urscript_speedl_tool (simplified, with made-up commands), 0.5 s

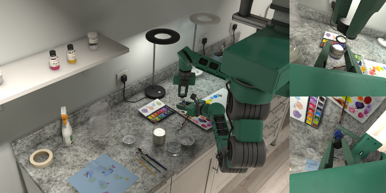R 212 976 1376, -1 100 0, 100 1 -6, 23. L 206 1035 1386, -65 31 69, 73 0 68, 38. Base. Camera 1198, 1 58 81, 100 -1 0

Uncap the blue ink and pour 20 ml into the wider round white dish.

right: speedl(in_tool([0.011, -0.034, 0.009, 0.00, 0.00, 0.45]), a=5)
right: rq_move(218)
left: speedl(in_tool([-0.002, -0.001, -0.002, 0.00, -0.01, 0.00]), a=5)
left: rq_move(181)
set_base([0.000, 0.000, 0.000])
